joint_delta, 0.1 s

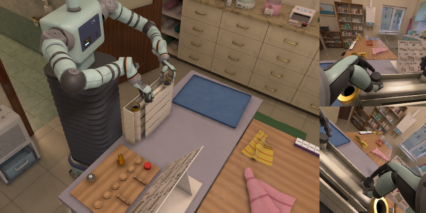R joints 78 60 -85 123 71 -89 130, 452 -154 1099, 2 9 -100, 98 -21 0, 21, tips 12 16 104, 13 63 105, 5 37 56. L joints 43 40 -48 107 54 -52 98, 494 16 1099, 0 -74 -67, -100 0 0, 22, tips 13 -15 104, 13 -63 105, 5 -36 62. Torso joints 406. Base. Camera 821 -1034 1968, -23 68 -69, 93 36 4

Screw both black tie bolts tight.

R450548531516427621444501t500499500i500501500m500500504 L500500500500500500500499t500500500i500501500m500500500 B500500500
